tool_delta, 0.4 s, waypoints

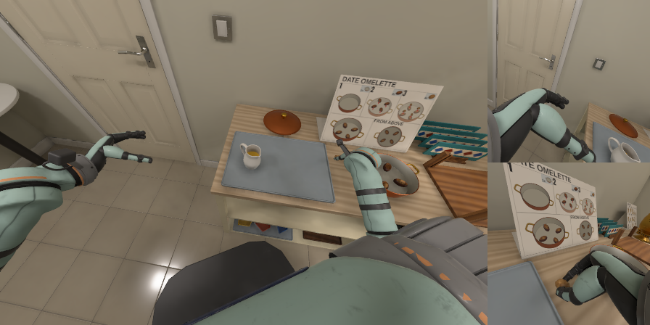R 420 532 415, -20 86 48, 93 1 37, 4, tips 13 27 104, 13 50 105, 6 38 53. L -240 318 271, 79 45 42, 48 -3 -87, 81, tips 13 10 103, 18 -89 104, 3 -89 105. Base. Camera 605, 3 81 58, 100 -3 0

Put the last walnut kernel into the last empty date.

R468598472474500542496t501511497i502490496m500500500 L500500500 B500500500
